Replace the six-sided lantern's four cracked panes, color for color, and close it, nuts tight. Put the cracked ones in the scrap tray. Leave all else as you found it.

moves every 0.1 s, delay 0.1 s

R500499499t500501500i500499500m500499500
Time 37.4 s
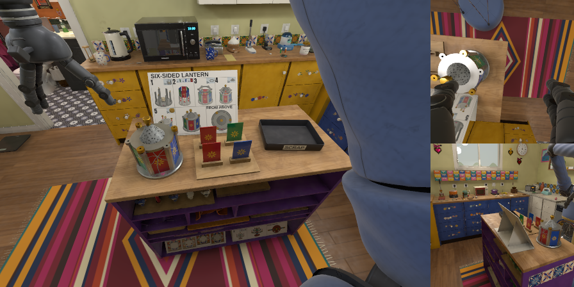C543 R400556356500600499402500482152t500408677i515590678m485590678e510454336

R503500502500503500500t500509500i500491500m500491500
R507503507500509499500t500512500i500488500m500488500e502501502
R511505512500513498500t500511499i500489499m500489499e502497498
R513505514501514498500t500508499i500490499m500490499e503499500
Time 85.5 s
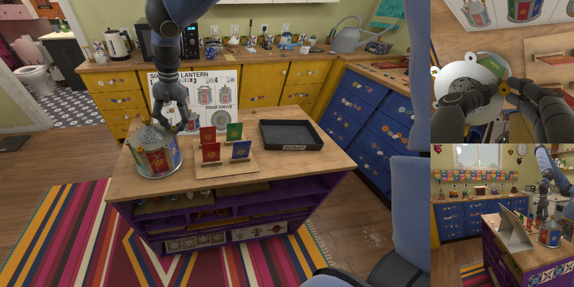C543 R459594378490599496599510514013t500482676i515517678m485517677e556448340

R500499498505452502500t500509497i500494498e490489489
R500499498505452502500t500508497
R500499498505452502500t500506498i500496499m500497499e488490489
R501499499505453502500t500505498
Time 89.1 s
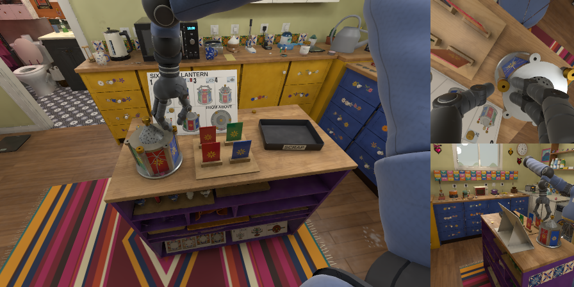C543 R460590378491600496413490452027t500474676i515524678m485525678e574478363

R500500499496546499500
R500499498496546498500
R499503497495546498500e502515508
R498505497495546498500
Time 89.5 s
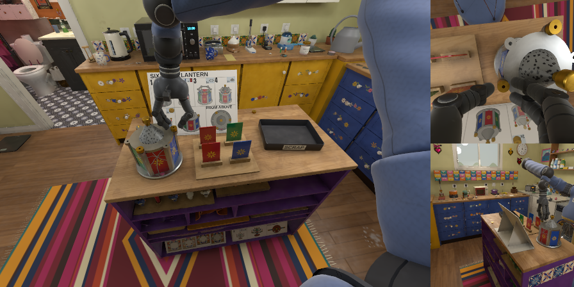C543 R460590377490599496403492522027t500474676i515524678m485525678e575484366

R498506498495546498500e502517509
R498506498496546499500e503516508
R499505498497536499500e502513506
R499502498498518499500
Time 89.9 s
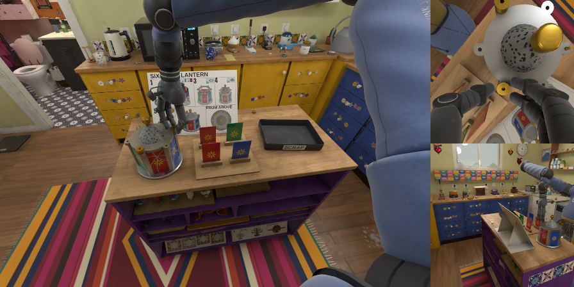C543 R460594377490599496440497580027t500474676i515524678m485525678e575490369

hold
hold
hold
Rt500505500i500495500m500496500
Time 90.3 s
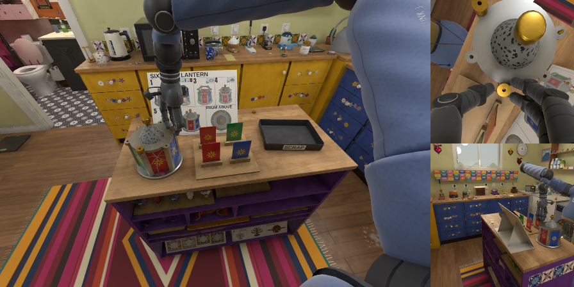C543 R460594377490599496447499585027t500474676i515524678m485525678e575490369

hold
Rt500505500i500495500m500496500
R499498499501496500500t500504500i500496500m500496500
R500498499502480501500t500502500i500498500m500499500
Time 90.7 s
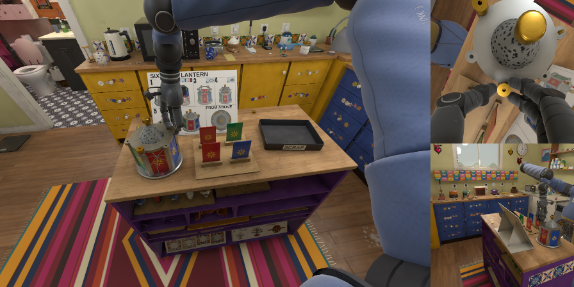C543 R460594377490599496445498583017t500480677i515519678m485520678e575490369

R500499499504463501500t500507497i500494497m500495498e500493497
R500499500505455501500t500512495i500490496m500491497
R500498500505454501500e499490495
R500498500504455502500t500511496
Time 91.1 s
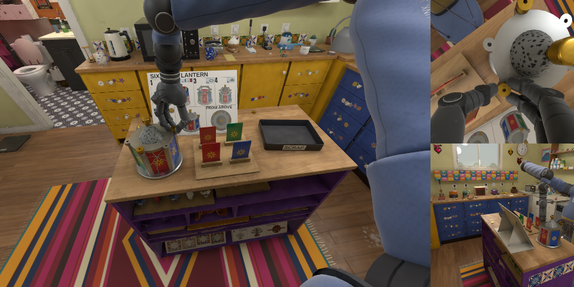C543 R460594377491599496406493534012t500482676i515517677m485517677e574486367

R499498500504454502500i500491497e499489494
R499498500505454502500
R499498500505454502500t500509496m500494498
R499498500505453501500t500509497i500492498e496488494
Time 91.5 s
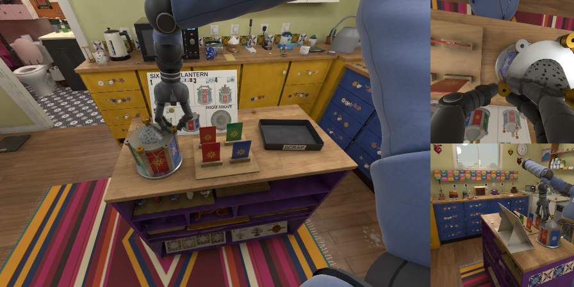C543 R460594378490599496407489464012t500483676i515517677m485517677e574481364

R498498499505452501500
R498498499505452502500t500508497m500494498e496488493
R498499499505452502500t500508497i500494498m500496498
R498499499505453502500t500507497i500495498e495488493
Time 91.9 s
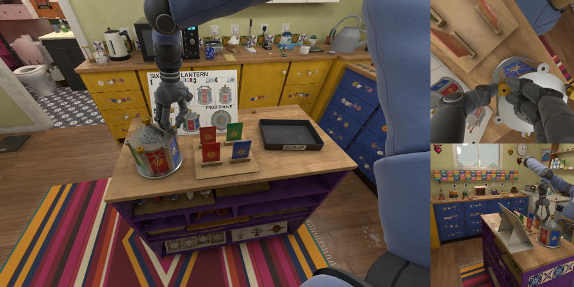C543 R459594378491600496457492410012t500482676i515516678m485517677e571474361

R498498499505452502500t500506498i500496499m500498499
R498498498505452502500
R499499499505453502500m500497499e495488492
R498499498505453502500t500507497
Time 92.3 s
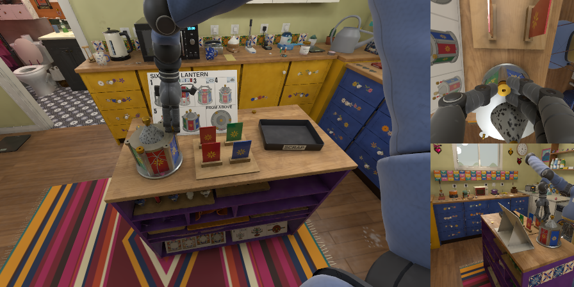C543 R459594378491600496529499404013t500482676i515516678m485517677e568468357

R498498498505452502500
R499499498505452502500e494488491
R499499498505452502500
R499498497505452502500i500496499m500499500
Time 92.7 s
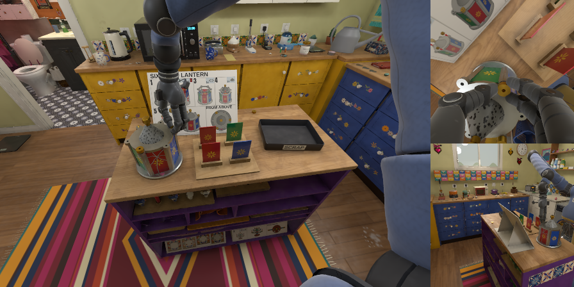C543 R459594378491600496586506449013t500481676i515516678m485516677e565462353

R499498498505452502500e494488490
R499498498505452502500
R500499497505453502500e494488490
R500499497505453502500
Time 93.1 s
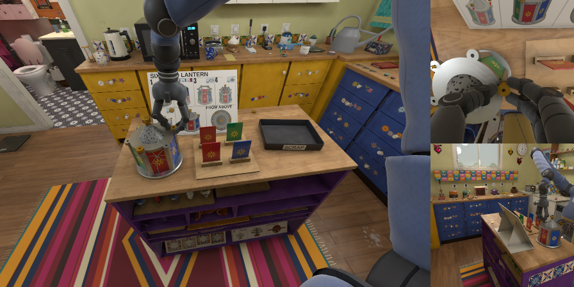C543 R459594378491600497597510522013t500481676i515516678m485517677e562456347

R500499498505452502500
R501499498505452502500e493488489
R501499498504453502500
R500498498504452502500
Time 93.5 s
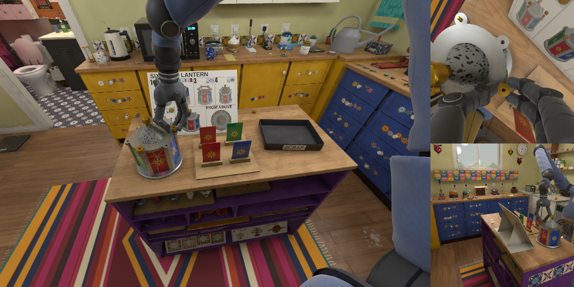C543 R459594377490599496556509582013t500482676i515517678m485517677e558450342

R501499499505454502500e490489489
R501498499503469501500
hold
Rt500505498
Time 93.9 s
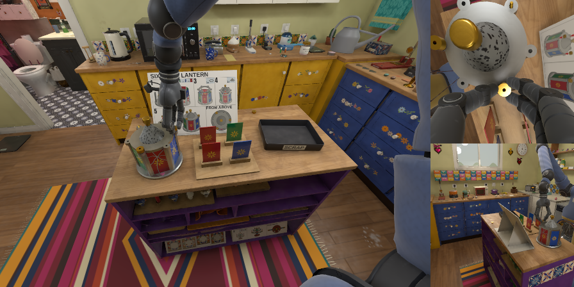C543 R459594377490599496513505599013t500482676i515517678m485517677e555446338

Rt500504499i500496498
Rt500504499i500497499
R499498499501500500500t500502500i500499500m500499500e504504504
R499497499500501500500t500500499i500501500m500501500e508508508
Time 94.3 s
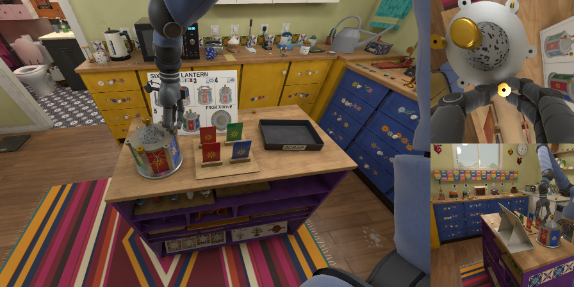C543 R459594377490599496513505599014t500481677i515517678m485517678e556447339

R499495499498517500500t500498499i500502500m500502500e515515516
R499494499497536499500t500497500i500503500m500503500
R499493500496546498500t500496500i500504500m500504500
R497492499495548498500t500496500i500506499m500504500
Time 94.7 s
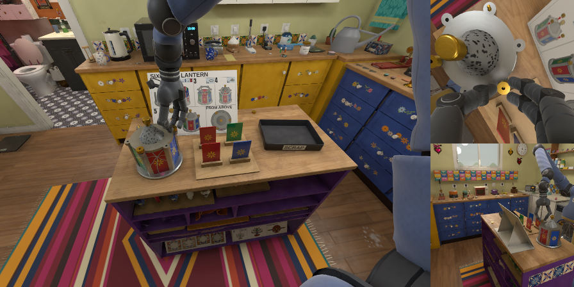C543 R459592377490599496556509582020t500478676i515521679m485521678e562452344

R497493499495547498500t500496500m500504500
R498496500495548498500i500502500e507513511
R499498500496548498500e505513510
R499499499496548498500
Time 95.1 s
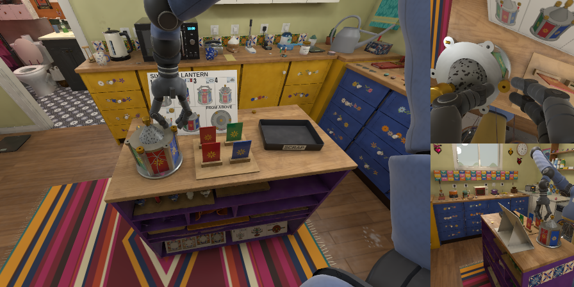C543 R459590378490599497597511522027t500474676i515525678m485524678e566457349

R499500500495548498500e506515513
R499499500495547498500
R499499499495547498500
R500499500496548498500e505515511
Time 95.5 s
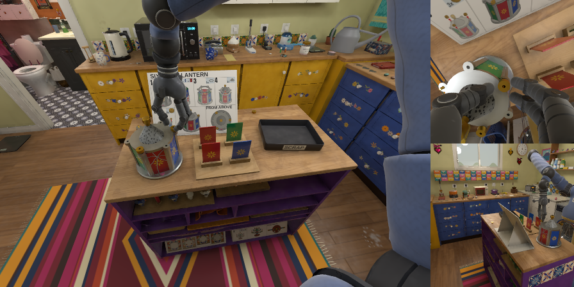C543 R459590378490599496586507450028t500474676i515524678m485524678e569464354

R500499500496547498500
R499499499495548498500e505514510
R500500499495548498500
R500499499496547498500e505514509
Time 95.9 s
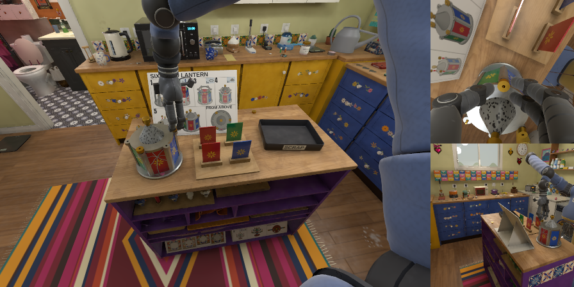C543 R459590378491600497529499404028t500474676i515524678m485524678e571470358

R501500499495548498500
R501499499495548498500e505514509
R500499498495546498500
R499499498496543498500e502507504
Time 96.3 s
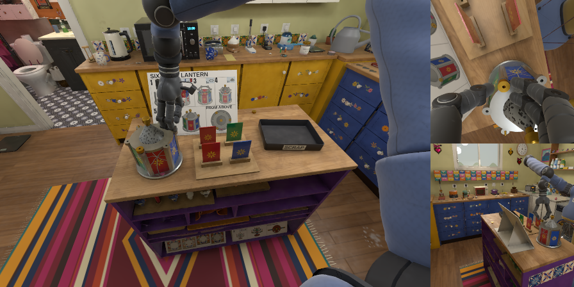C543 R460590378491599496458492410028t500474676i515524678m485524678e573476362

R500499498496541498500e501504502
R500499497496542498500
R500499498496544499500e504512507
R500500498496545499500
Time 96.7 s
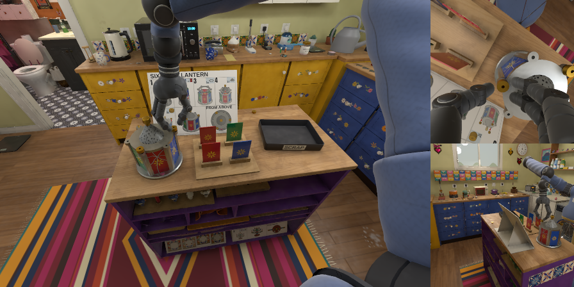C543 R460590378491599496411490456028t500474676i515524678m485524678e574479363

R499499497495545498500e503513507
R499500497495546498500
R498501498496546498500e503514507
R499504498496546498500
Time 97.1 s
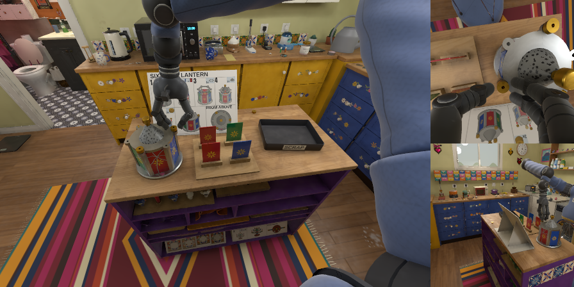C543 R460590377491599496404492525028t500474676i515524678m485524678e575484366

R499506497495546499500e503518509
R499506498495546499500e503516508
R499505498496541498500e501514507
R498503498498524499500e500509504
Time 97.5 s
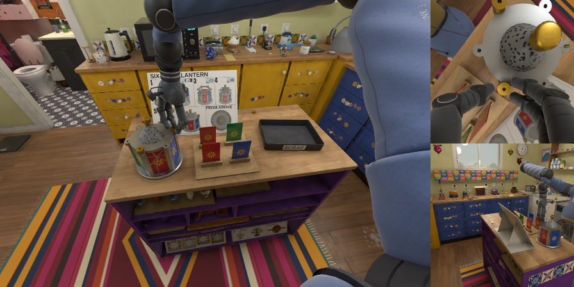C543 R460593377490599496441498581028t500474676i515524678m485524678e575491369

hold
hold
Ri500499500
Rt500504500i500495500m500496500e500498499
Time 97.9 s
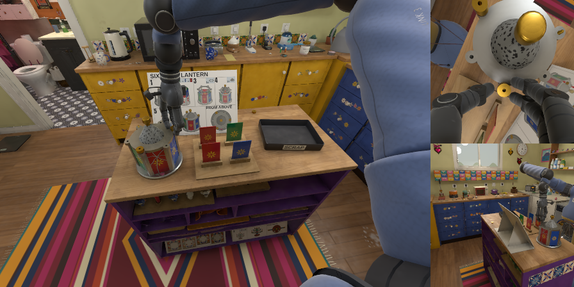C543 R460594377490599496447498585027t500474676i515524678m485524678e575491369

Ri500495500e500493497
Rt500504501i500495500m500496501e499491496
R499498499501497500500t500504501i500496500m500496501e499490495
R500498499502480501500t500502499i500497499m500498499e500491495
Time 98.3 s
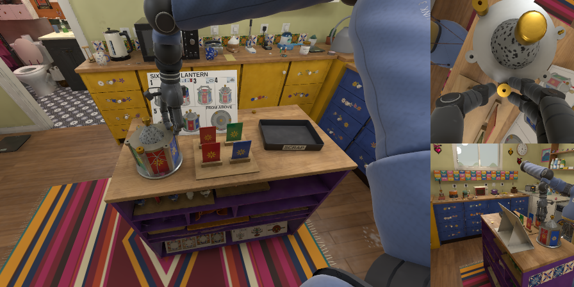C543 R459594377490599496445498584018t500479677i515518678m485520679e575486367

R501499500503462501500t500510496i500492497m500492497
R500499500505456501500t500502500i500499500m500498500e499490495
R500499500505455502500t500502500i500497499m500498500
R500498500505455502500t500507498i500494498m500496499e498490494
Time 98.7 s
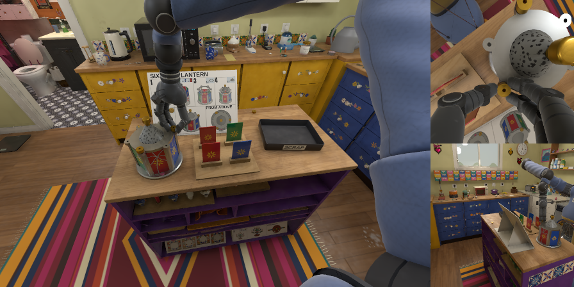C543 R460594377490599496406492534014t500481676i515518678m485518678e574482365

R499499500504457501500t500510496i500491497m500492497
R499499500504458501500t500508497i500492497m500494498e498499500
R499499500504457502500t500507498i500493498
R499499500505455502500t500506498i500494498m500495498
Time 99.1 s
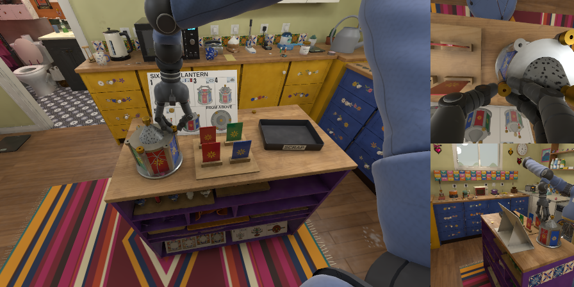C543 R460594378490599495406489468012t500482676i515517678m485517678e573479363

R499499499506453501500t500505499i500495499m500496499e495487493
R498499499505452501500t500504499
R498499499505452501500i500496499m500497499e495488493
R499499500505453502500t500504498i500497499m500498499
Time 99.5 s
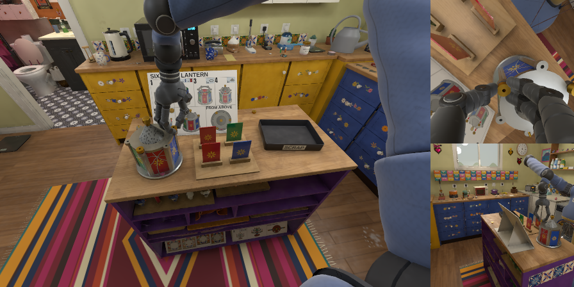C543 R460594378491600496452493413013t500482677i515517678m485517678e571473360

R499499499505453502500t500503499i500498499m500499499e496488492
R498499499505452502500t500502499
R498499498505452502500e494488492
R498498498505452502500t500504498i500497499m500497499
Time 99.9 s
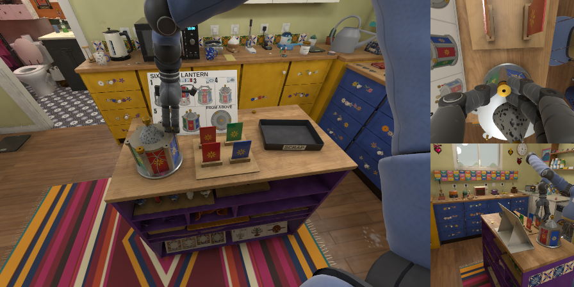C543 R459594378491599496524499403014t500481677i515517678m485517678e568467356

R498499498505453501500t500506498i500496499m500497499e493488491
R499499498505453501500t500507498m500496499
R499498498505452502500t500508497i500495499e494488491
R499498498505452502500
